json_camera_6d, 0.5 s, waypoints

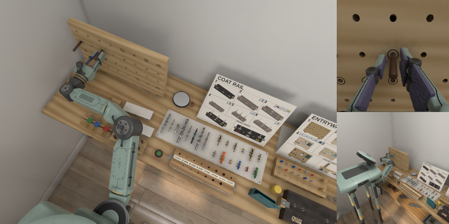R -362 -295 1031, 42 -82 39, 91 41 -11, 26. Base. Camera 1100, 7 -40 -92
{"arm": {"position": [-0.362, -0.295, 1.031], "rotation": [0.067, -0.396, -0.916, 0.906, 0.408, -0.110], "gripper": 0.026}, "base": [0.000, 0.000, 0.000]}

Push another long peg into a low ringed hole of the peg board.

{"arm": {"position": [-0.385, -0.225, 0.998], "rotation": [0.157, -0.450, -0.879, 0.877, 0.472, -0.085], "gripper": 0.026}, "base": [0.000, 0.000, 0.000]}
